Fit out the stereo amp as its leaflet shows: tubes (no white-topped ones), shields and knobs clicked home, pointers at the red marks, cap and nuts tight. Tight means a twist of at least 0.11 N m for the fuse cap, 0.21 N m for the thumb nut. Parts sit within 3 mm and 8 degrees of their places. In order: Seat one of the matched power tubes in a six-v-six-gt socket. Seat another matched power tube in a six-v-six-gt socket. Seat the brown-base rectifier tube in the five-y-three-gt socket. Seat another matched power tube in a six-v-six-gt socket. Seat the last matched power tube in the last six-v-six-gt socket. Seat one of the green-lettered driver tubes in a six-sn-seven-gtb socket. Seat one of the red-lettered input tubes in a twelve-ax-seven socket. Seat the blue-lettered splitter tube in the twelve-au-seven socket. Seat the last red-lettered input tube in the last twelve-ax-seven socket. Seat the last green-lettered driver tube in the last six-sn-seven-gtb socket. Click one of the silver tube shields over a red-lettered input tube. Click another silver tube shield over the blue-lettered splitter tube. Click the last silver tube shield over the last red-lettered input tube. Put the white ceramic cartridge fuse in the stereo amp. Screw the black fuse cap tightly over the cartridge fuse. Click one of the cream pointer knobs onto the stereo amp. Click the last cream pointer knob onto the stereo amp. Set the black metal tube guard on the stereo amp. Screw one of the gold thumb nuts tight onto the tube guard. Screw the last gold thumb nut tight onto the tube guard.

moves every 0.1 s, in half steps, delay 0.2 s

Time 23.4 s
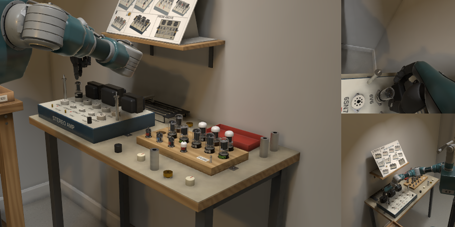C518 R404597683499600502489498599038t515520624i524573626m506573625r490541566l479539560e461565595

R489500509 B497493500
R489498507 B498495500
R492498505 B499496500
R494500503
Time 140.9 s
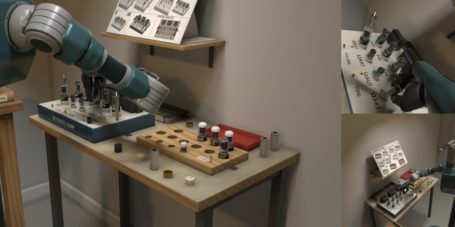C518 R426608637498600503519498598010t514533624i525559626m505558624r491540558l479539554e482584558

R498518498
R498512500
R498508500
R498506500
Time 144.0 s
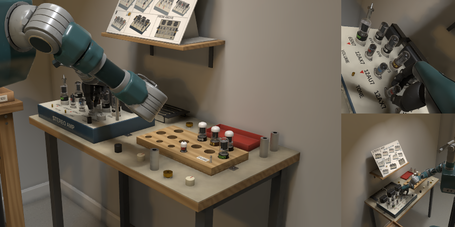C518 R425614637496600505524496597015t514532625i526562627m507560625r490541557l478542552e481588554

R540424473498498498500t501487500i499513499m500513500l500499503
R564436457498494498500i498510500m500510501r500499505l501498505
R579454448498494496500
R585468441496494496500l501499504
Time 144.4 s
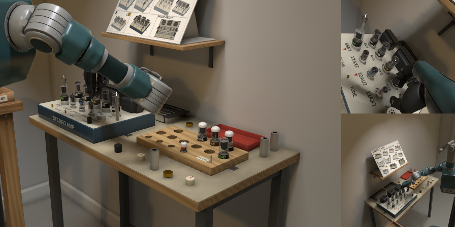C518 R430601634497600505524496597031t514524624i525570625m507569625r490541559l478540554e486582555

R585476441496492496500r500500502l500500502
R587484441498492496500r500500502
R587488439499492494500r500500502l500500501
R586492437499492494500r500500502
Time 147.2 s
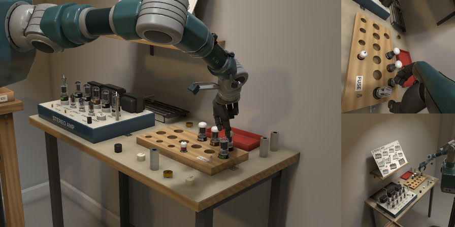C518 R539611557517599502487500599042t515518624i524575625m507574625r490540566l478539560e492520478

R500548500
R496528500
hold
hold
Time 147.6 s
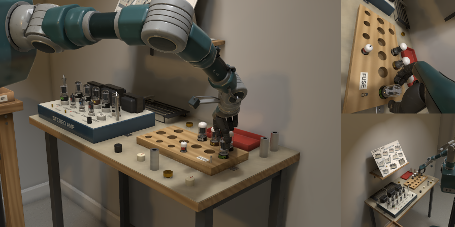C518 R539622558517598503486500599042t515518624i524575625m507574625r490540566l478539560e495525481

hold
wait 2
Rt500504501i500495500m500495500
hold
Rt500505500i500494500m500495500
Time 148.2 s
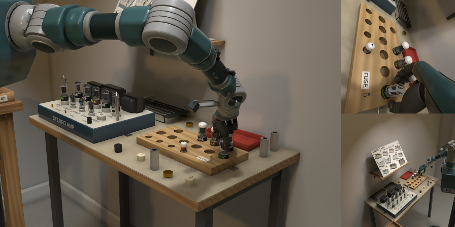C518 R539623558517598503486500599042t515518624i524575625m507574625r490540566l478539560e495525481

Rt500506500i500494500m500495500
Rt500505500i500494500m500495500
Rt500505500i500494500m500494500
Rt500502500i500497500m500494500
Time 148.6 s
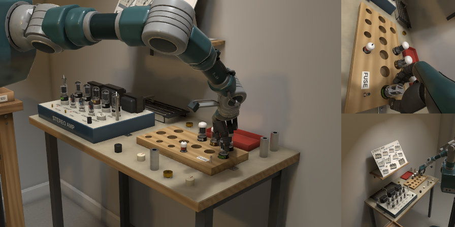C518 R539623558517598503486500599029t515524625i524568626m507568626r490540566l478539560e495525481

Rm500499500
Rt501514496i499494498m499495497r500500499l500500499
Rt503525492i498489496m499491495r500500497l501500497
Ri498488496m499490495
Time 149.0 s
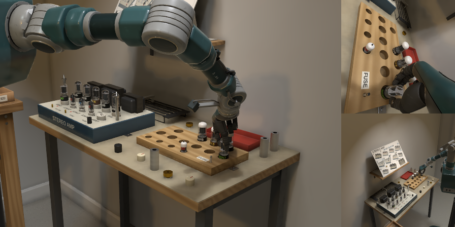C518 R539623558517598503486500599024t515525625i524564626m507563626r490540566l478539560e495525481

Ri498487496m500490496r500500497l501501497
Rt502522493r500500497l501501497
Rt502523493m500490496r500500497
Rt502524492i498487496r500500497l500500498
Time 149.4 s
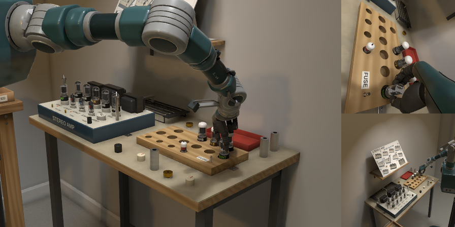C518 R539623558517598503486500599020t515528624i524564626m506563625r490540563l479539557e495525481

hold
Rr500501497l500500498
Rl501498501
hold
hold
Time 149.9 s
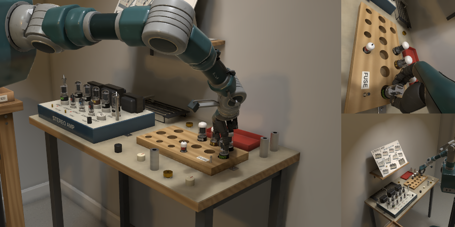C518 R539623558517598503486500599020t514528624i524564626m506563625r491540558l479540553e495525481

Rt503523492
hold
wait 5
R498472502
R494446503
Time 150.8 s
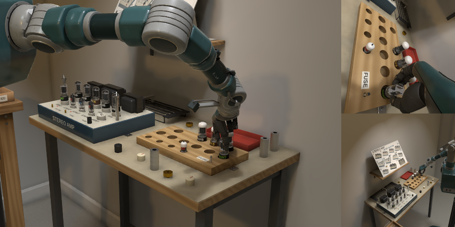C518 R539623558517598503486500599020t515529624i524564626m506563625r491541557l479538554e495525481

R471430516500500502500
R445428529499502506500
R426438542497502508500
R416454549497502510500
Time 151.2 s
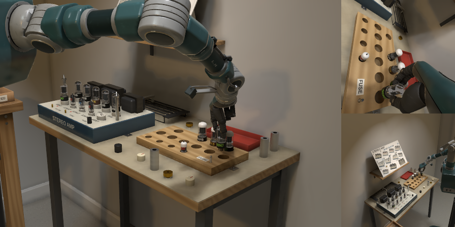C518 R537614559517599503486500599020t515529624i524564626m506563625r491541557l479538554e493521479

R411466555499502510500
R411470555499502510500
R409472555499504510500
R407474552499504510500
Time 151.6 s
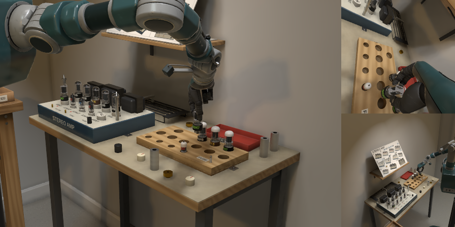C518 R517602570510599501487500599020t515529624i524564626m506563625r491541557l479538554e492514479

R405476554501504510500
R405478554501504510500
R405480554501504510500
R405482554499504508500
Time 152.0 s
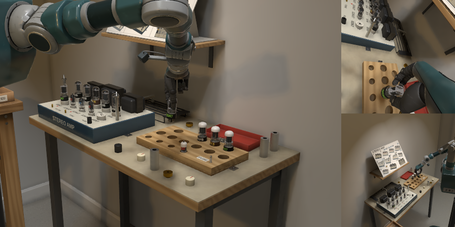C518 R500598580504600500490500599020t515529624i524564626m506563625r491541557l479538554e494512483

R405484554499504508500
R405484554499506506500
R405486554502506504500
R405488554502508502500
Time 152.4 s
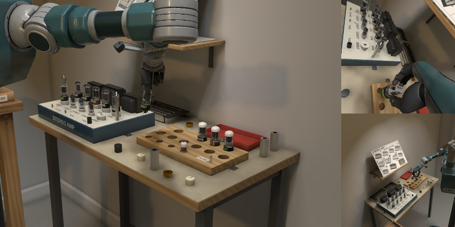C518 R477593592497600499493500600020t515529624i524564626m506563625r491541557l479538554e499523489

R407492556500510500500
R407494560500512496500
R410498565499514490500
R414502569497516484500e464596670
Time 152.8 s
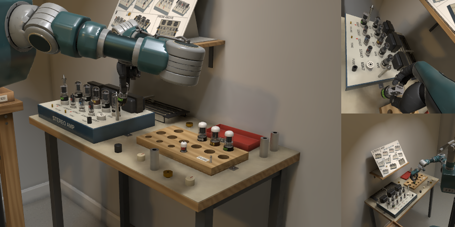C518 R460591603496600500498500600020t515529624i524564626m506563625r491541557l479538554e504550507

R422512574498520480500e447568672
R432520572498520476500
R451530552498514480500
R471534530497508486500
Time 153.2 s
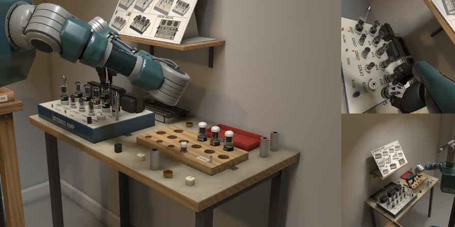C518 R441592620509600499512500599020t515529624i524564626m506563625r491541557l479538554e496572542

R489524511499504492500
hold
hold
hold
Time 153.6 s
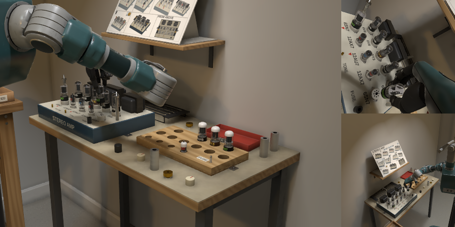C518 R436597626518598497518500598020t515529624i524564626m506563625r491541557l479538554e488577557

R498510500502500504500
R500522498501498508500
R500528496501498508500
R500528498
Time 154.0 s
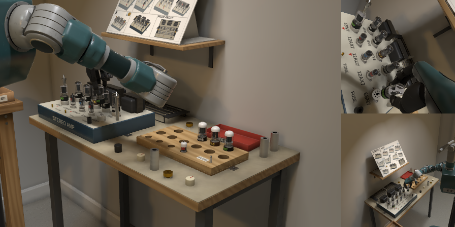C518 R436598626517599497518500598020t515529624i524564626m506563625r491541557l479538554e488578556

R498524500500498502500
R496516500
R496510498
R498506498
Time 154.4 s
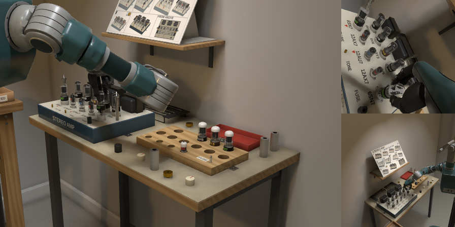C518 R436605626513599498516500599020t515529624i524564626m506563625r491541557l479538554e488580551

R498504498
R498502500
R498502500
R496502498
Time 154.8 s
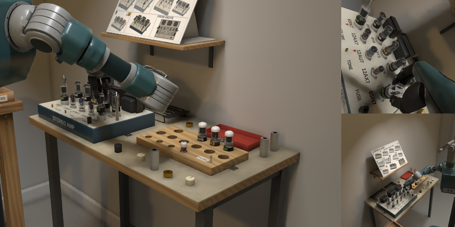C518 R436606626513599498516500599020t515529624i524564626m506563625r491541557l479538554e488580550

R496502498
R498502500
R498502500
hold
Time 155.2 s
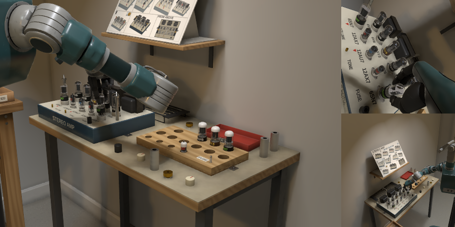C518 R436607626513599498516500599020t515529624i524564626m506563625r491541557l479538554e488581550

hold
Rt501505499i499497499m500499499r499499509l500501505
R498504498t501515496i498492498m500494498r499500507l500502503
R498508498t503526492i498487496m499489496r499501502l500502500
R496510500t503530489i498484495m499486494r500500497l501500497
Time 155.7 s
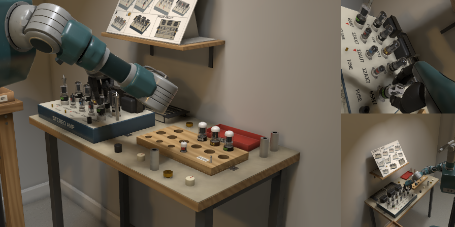C518 R436607626513599498516500599021t515528624i524564626m506563625r490540559l479538556e488581550

R496508500i497483494r500500497l500500498
R498508500t503530488m500486493r500500497l500500498
R498510498i497482494l500501498
R498512498t504532487m500485494r500501497l501501498
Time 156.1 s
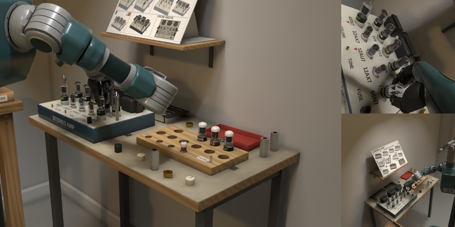C518 R436609626513599498516500599020t515530624i524565626m505563625r490540561l479539555e488581549

R498516498t504535485i497480493m500484493l500501498
R498520498t504536484r500501498l500501498
R498522498
Rt505536484r500501499l500501499
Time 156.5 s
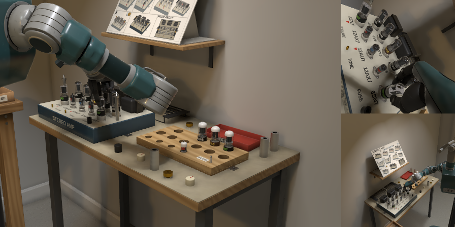C518 R436609626513599498516499599019t515530624i525564626m506563625r490541558l479540553e488582549

hold
hold
R498510500t502519494i498490497m500491497
R498500500t500501500i500499500m500499500
R498498498t500499500i500501500m500501500
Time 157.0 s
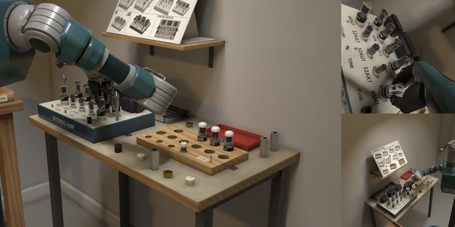C518 R436610626513599499517499599019t514530624i525564626m506563625r490542556l478542551e488582549

R498496498t500499500i500502500m500502500
R496476498i500502500m500502500
R498452496t500499500i500503500m500503500
R507432491502498502500t500492500i499507500m500508500r500498503l500499501e520468506
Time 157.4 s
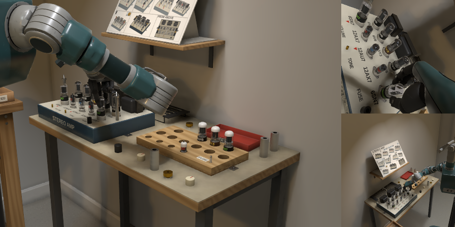C518 R436609626512599498516500599024t515527625i525566626m506564625r490542556l478542551e488582549

R520424480501496506500t500491500i499507500m500509500r500498506l501497503
R544438458501492510500t500494500m500506500l501497504
R562460437501488514500l501499505
R571480424501488514500r500500502l500500504
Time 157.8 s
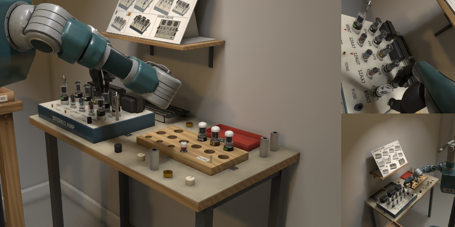C518 R438596624510599499515500599037t514521625i524573626m506572625r490540560l478540553e491576550

R571494422503488514500r500500502
R565506423501490512500r500500502l500500502
R561514421501492510500r500500502
R557520419501492508500r500500502
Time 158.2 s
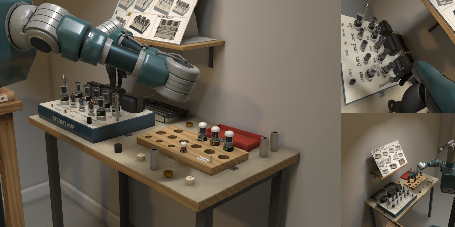C518 R453592609500600500507500600041t514519625i524575626m506574625r490540564l479539558e502562521

R553522416499494506500
R549524414l500500501e460330424
R547526414500498500500e452356446
R546526412e449382462
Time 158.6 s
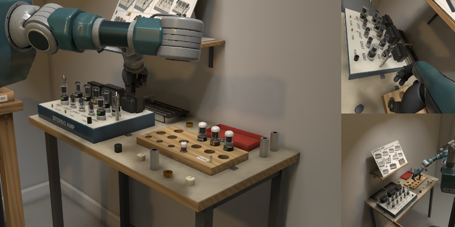C518 R466596591494600500501500600041t514519625i524575626m506574625r490540566l479539559e501530493

R542528409500500498500e450406472
R538530409500502496500e456430478
R534532409499502494500e462454477
R532538412499502492500e470478473
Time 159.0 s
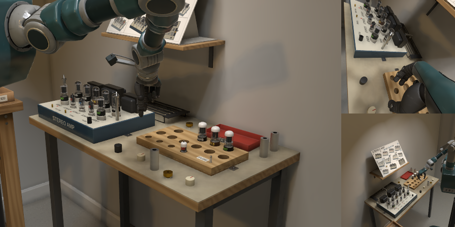C518 R476601575494600500500500600041t514519625i524575626m506574625r490540566l478539560e491504483

R527542420499504494500
R517544441498504496500
R509542467
R503526486
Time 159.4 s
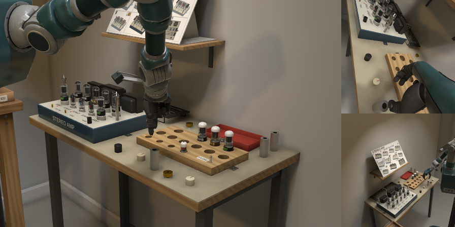C518 R485610554499600500503500600041t514519625i524575626m506574625r490540566l478539560e484498477

hold
hold
hold
hold
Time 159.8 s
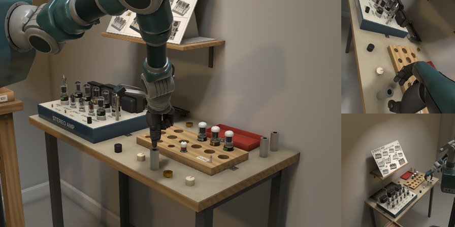C518 R487615549500600500503500600041t514519625i524575626m506574625r490540566l478539560e484503473

hold
R498502502
hold
hold
hold
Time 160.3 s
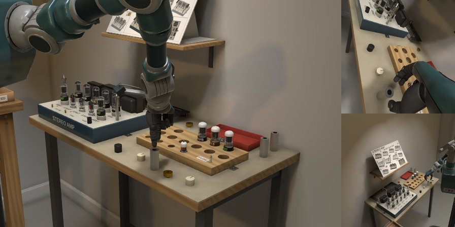C518 R487615549500600500503500600041t514519625i524575626m506574625r490540566l478539560e484503474

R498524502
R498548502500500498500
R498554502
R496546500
